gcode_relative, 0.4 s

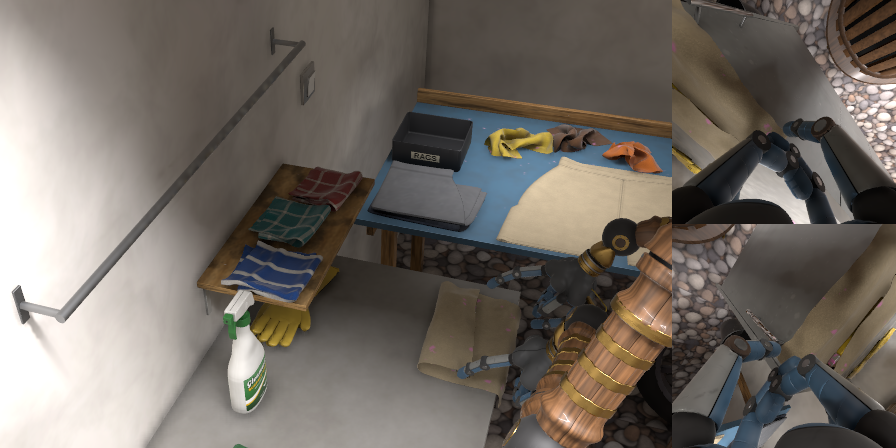R 326 -276 901, 56 19 -80, 83 -14 55, 113, tips 0 -20 177, -25 0 112, 0 113 177, 17 0 145. L 325 -21 907, 40 -13 -91, -92 -12 -38, 105, tips 0 12 177, -25 0 112, 0 -113 177, 17 0 144. Base. Camera 279 1205 2206, 26 -76 -59, -95 -32 -1

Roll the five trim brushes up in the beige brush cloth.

T1 G91 G1 X-2.6 Y5.1 Z8.6 A-5.4 B0.3 C9.9 S112.4
T2 G91 G1 X-2.1 Y-2.3 Z10.3 A2.1 B-0.4 C-8.4 S104.5
